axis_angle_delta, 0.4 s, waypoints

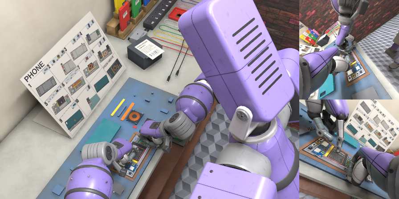R 383 -74 18, 3 0 -100, 100 -9 3, 0, tips 18 39 105, 19 52 108, 6 43 65, -10 41 57. L 412 55 59, 0 4 -100, 0 100 4, 0, tips 33 -78 94, 29 -110 122, 5 -40 64, -10 -38 59. Base. Camera 86 478 1057, 30 -55 -78, -88 -47 0

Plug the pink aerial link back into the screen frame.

right position: 0.0 0.0 1.3; rotation: 0.13 0.65 0.75 0.2; thumb: 0.0 0.3 -0.1; index: 0.0 -0.3 -0.2; middle: 0.0 0.1 0.0; ring: 0.0 0.1 0.0
left position: 0.0 0.0 0.0; thumb: 0.0 -0.1 0.0; index: 0.0 0.1 0.0; middle: 0.0 0.0 0.0; ring: 0.0 0.0 0.0
base: 0.0 0.0 0.0
